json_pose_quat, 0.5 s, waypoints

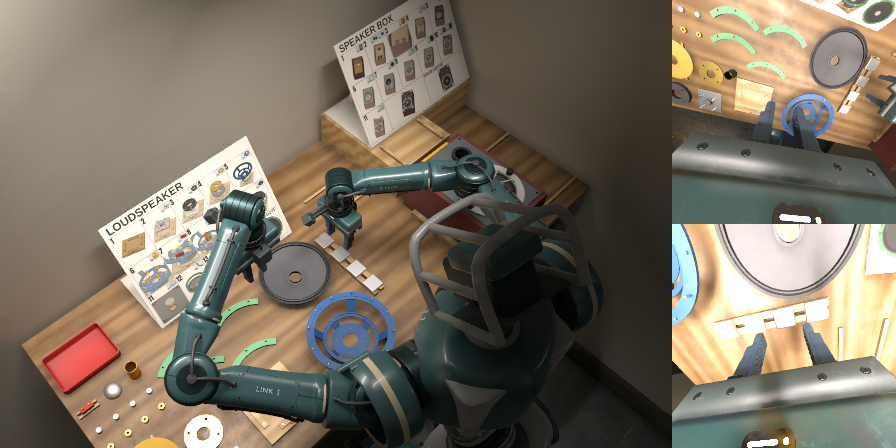R 514 1 98, -1 -1 -100, 98 21 -1, 52. L 409 271 311, 1 0 -100, 25 -97 0, 26. Base. Camera -270 497 1430, 50 -31 -81, -53 -85 0
{"right": {"position": [0.514, 0.001, 0.098], "rotation": [0.001, -0.630, -0.776, 0.004], "gripper": 0.052}, "left": {"position": [0.409, 0.271, 0.311], "rotation": [0.001, 0.992, 0.126, 0.004], "gripper": 0.026}, "base": [0.000, 0.000, 0.000]}

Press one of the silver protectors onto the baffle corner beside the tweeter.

{"right": {"position": [0.514, 0.003, 0.055]}}
